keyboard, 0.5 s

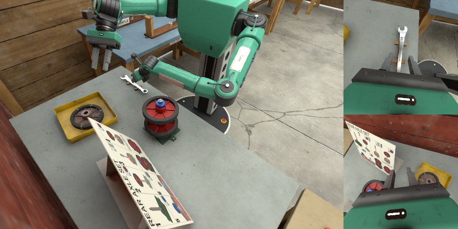R -253 408 613, -16 72 -68, -97 1 24, 33. L -187 689 916, -46 74 48, 72 -1 69, 44. Base. Camera 764, 1 73 68, 100 -2 0

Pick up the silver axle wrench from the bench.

L> a22 f43 w22 q1
